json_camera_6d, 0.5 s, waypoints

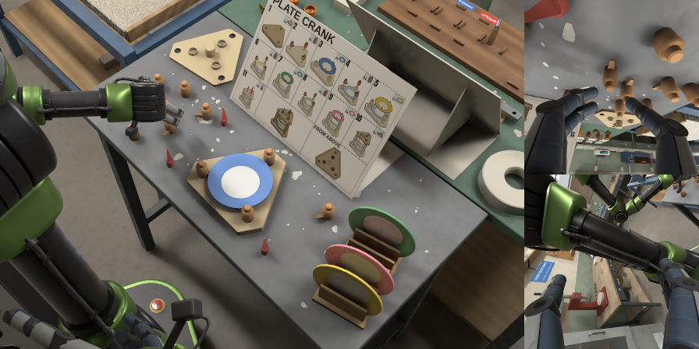R -189 159 612, -76 -30 58, 51 28 81, 126, tips 0 -75 146, 12 74 147, -12 74 147. L -233 -150 1406, 25 11 96, -86 -43 28, 38, tips 0 28 146, 12 -27 147, -12 -27 146. Base. Camera 2019, 0 -55 -84
{"right": {"position": [-0.189, 0.159, 0.612], "rotation": [0.404, -0.912, 0.064, 0.510, 0.283, 0.812], "gripper": 0.126, "thumb": [0.000, -0.075, 0.146], "index": [0.012, 0.074, 0.147], "middle": [-0.012, 0.074, 0.147]}, "left": {"position": [-0.233, -0.150, 1.406], "rotation": [-0.443, 0.896, 0.013, -0.860, -0.429, 0.276], "gripper": 0.038, "thumb": [0.000, 0.028, 0.146], "index": [0.012, -0.027, 0.147], "middle": [-0.012, -0.027, 0.146]}, "base": [0.000, 0.000, 0.000]}

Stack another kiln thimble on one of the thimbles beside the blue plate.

{"right": {"position": [-0.188, 0.159, 0.613], "rotation": [0.404, -0.912, 0.064, 0.511, 0.283, 0.812], "gripper": 0.126, "thumb": [0.000, -0.075, 0.146], "index": [0.012, 0.074, 0.147], "middle": [-0.012, 0.074, 0.147]}, "left": {"position": [-0.228, -0.125, 1.444], "rotation": [-0.445, 0.895, 0.005, -0.859, -0.429, 0.279], "gripper": 0.038, "thumb": [0.000, 0.028, 0.146], "index": [0.012, -0.027, 0.147], "middle": [-0.012, -0.027, 0.146]}, "base": [0.000, 0.000, 0.000]}
